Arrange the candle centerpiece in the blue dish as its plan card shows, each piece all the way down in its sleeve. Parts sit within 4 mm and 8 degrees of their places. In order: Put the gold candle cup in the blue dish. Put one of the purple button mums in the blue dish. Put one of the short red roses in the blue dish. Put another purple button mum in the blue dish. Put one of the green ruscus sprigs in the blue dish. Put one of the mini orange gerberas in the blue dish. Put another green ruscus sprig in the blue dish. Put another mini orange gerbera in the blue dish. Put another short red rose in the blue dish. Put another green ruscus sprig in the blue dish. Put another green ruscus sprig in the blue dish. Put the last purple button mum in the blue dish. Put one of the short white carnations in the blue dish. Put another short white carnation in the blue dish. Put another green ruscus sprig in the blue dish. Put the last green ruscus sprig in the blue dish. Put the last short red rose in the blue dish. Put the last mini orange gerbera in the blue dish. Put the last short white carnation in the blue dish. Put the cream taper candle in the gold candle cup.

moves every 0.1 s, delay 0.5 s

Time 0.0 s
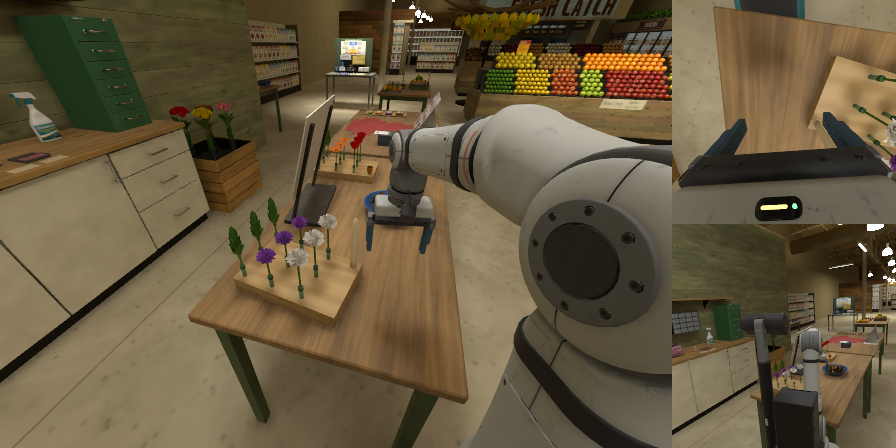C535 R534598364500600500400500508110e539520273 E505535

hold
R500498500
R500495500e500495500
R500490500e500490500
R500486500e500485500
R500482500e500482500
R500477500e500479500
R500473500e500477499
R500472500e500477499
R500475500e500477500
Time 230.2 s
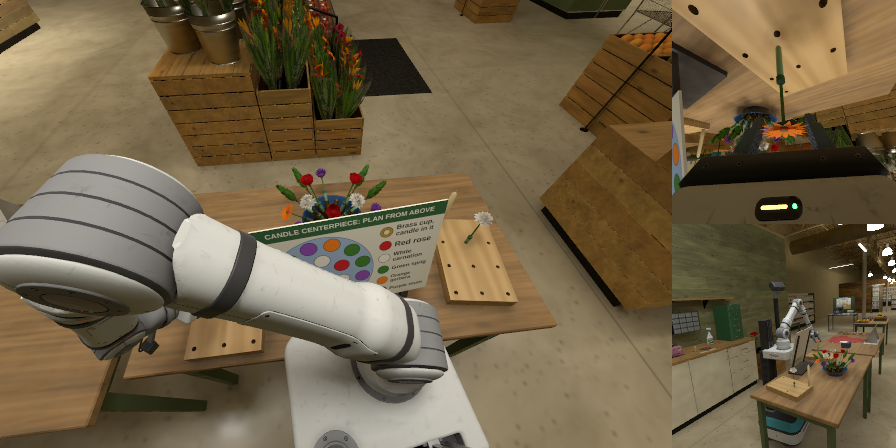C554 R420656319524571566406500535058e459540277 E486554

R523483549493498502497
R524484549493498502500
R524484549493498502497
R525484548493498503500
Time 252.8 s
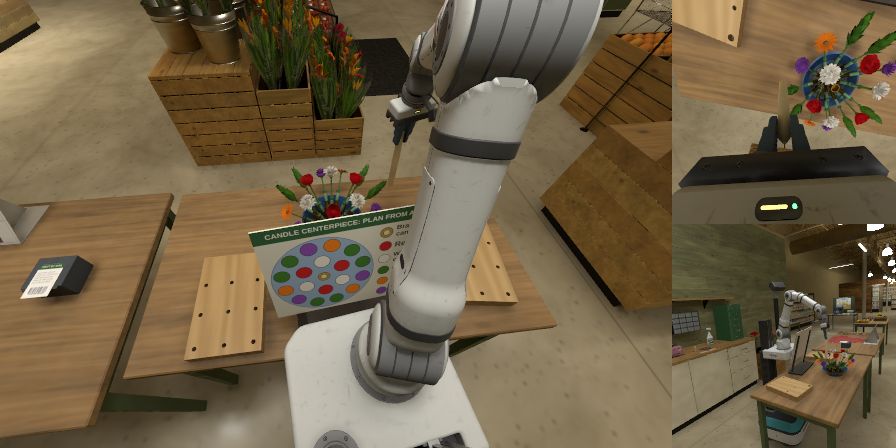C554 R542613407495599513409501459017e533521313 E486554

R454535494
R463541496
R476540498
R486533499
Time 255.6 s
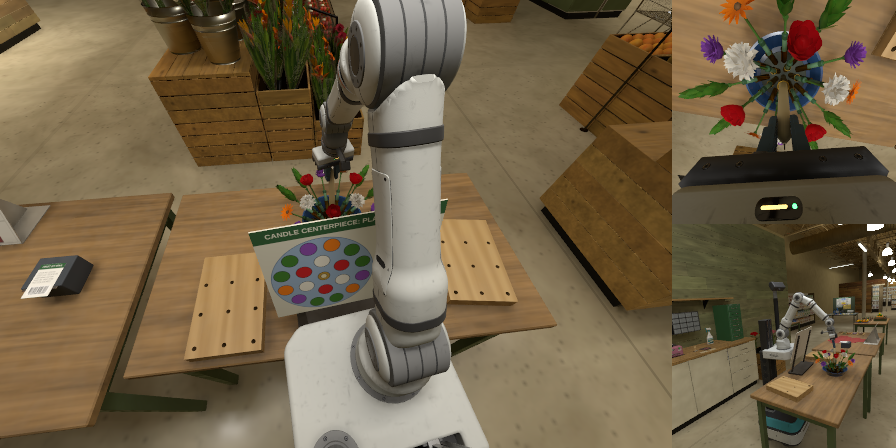C554 R496645402494599515409501459017e516527325 E486554

hold
R500501500
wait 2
R500495500
R501487498
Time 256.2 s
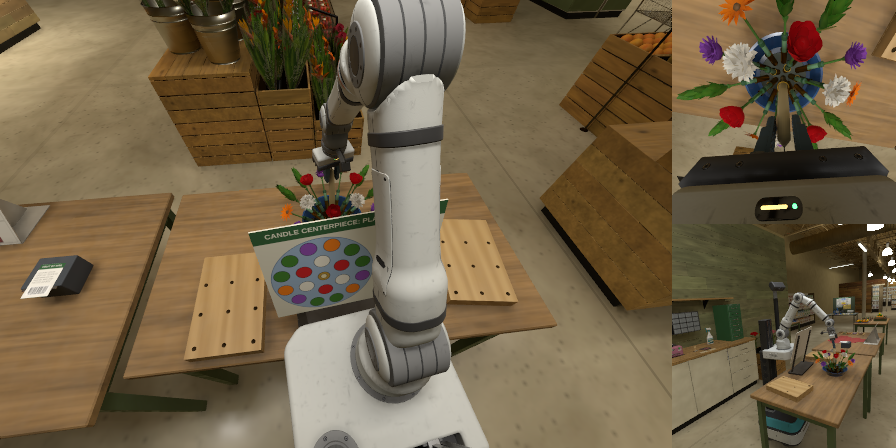C554 R496646402494599514409500459026e516527325 E486554

R502476496500500500540
R503465495500500500540
R504462489500500500540
R506466480500500500537
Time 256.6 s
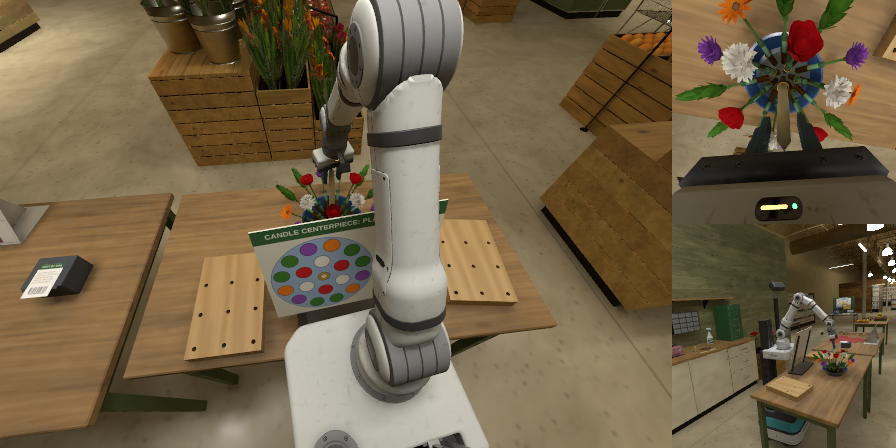C554 R496647402494599514409500459037e516527325 E486554

R508471469
R510472462
R511472460
R511474461
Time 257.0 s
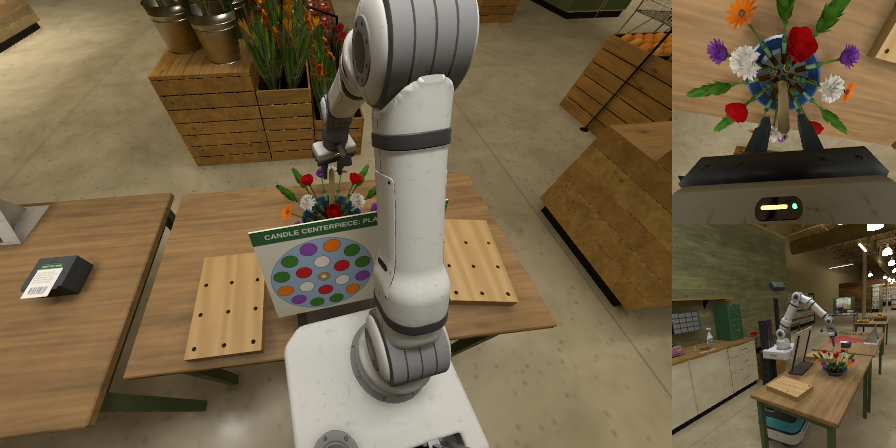C554 R497638401494599514409500459043e517524320 E486554

R509479468
R506485478
R503490488
R501495495
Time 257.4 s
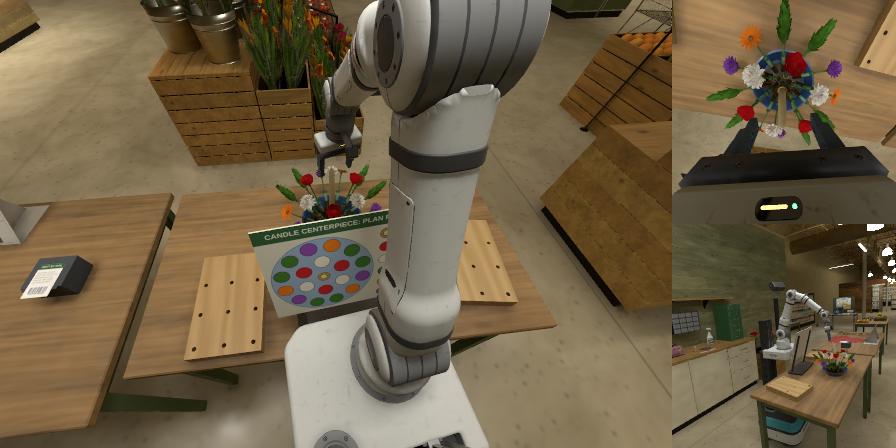C554 R500626390494599514409500459079e521518305 E486554

R500498498
R500499500
hold
hold
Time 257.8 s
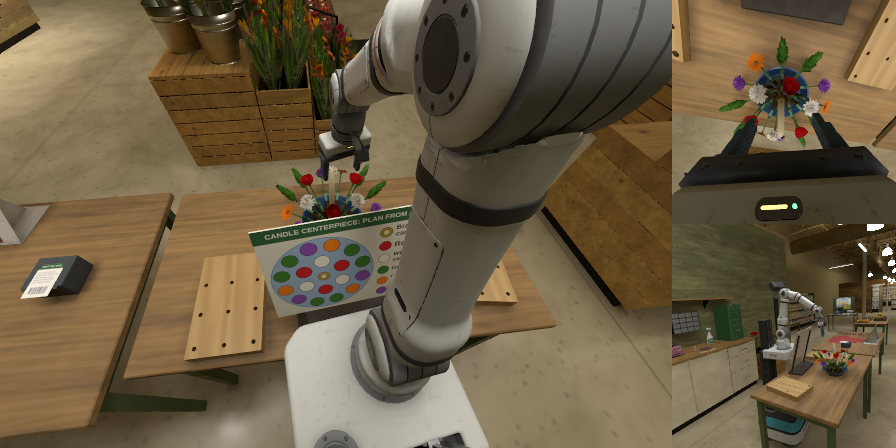C554 R503617377494599515409500459080e525514289 E486554

hold
hold
hold
hold
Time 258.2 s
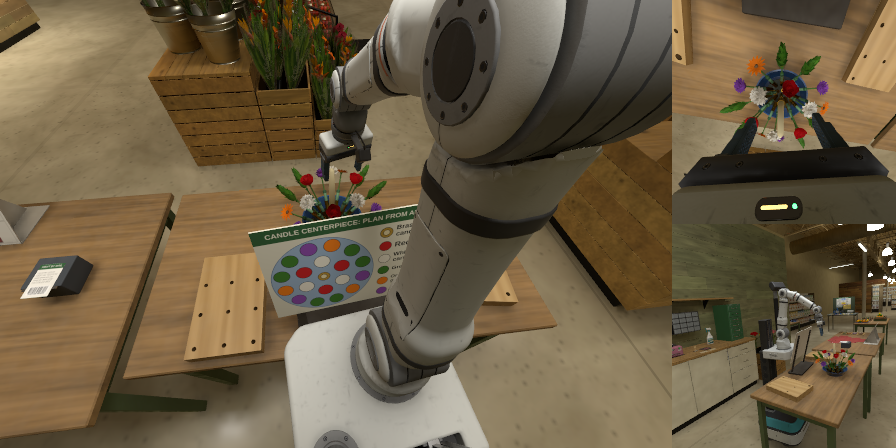C554 R503615375494599514409500459080e525514287 E486554

hold
hold
hold
hold
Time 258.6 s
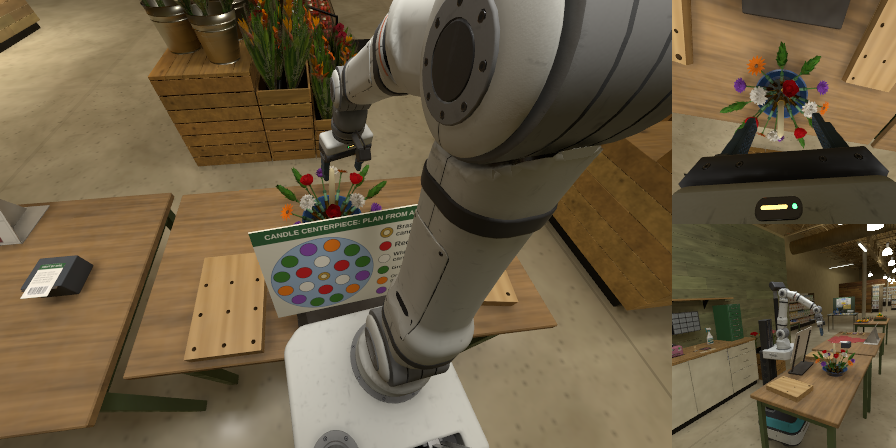C554 R504615376494599514409500459080e525514287 E486554

hold
hold
hold
hold
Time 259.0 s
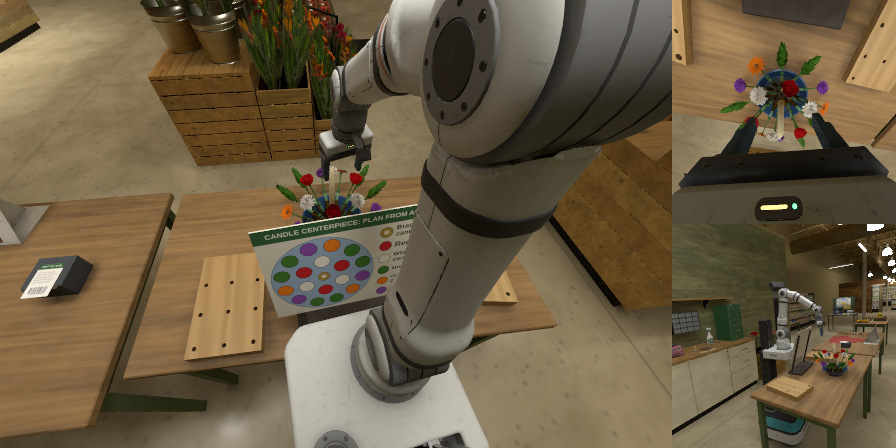C554 R504615376494599514409500459080e525514287 E486554

done
